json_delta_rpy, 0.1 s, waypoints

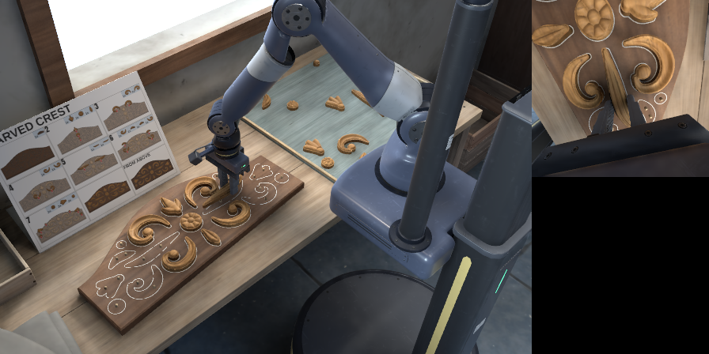R 400 278 62, -1 0 -100, 100 9 -1, 26. Base. Camera -441 916 1136, 53 -48 -70, -67 -74 0

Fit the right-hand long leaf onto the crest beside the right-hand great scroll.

{"arm": {"position": {"x": -1.5, "y": 1.3, "z": -10.0}, "grip": 0.00}, "base": {"forward": 0.3, "left": -0.2, "turn_left": 0.0}}
